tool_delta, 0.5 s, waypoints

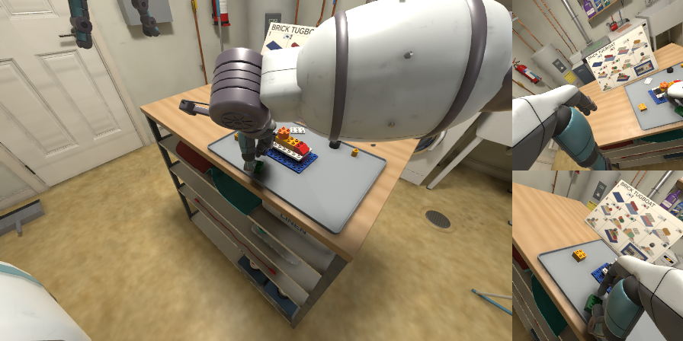R 2 328 382, 0 100 0, 37 0 93, 9, tips 24 37 133, 26 79 135, 9 54 93. L -267 62 466, 0 100 0, -48 0 -88, 119, tips 21 14 152, 30 -130 154, 6 -130 154. Camera 362, 0 69 73, 100 0 0

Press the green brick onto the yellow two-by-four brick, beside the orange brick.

R500501511500500500501t500500500i500500500m500500500 L500500500
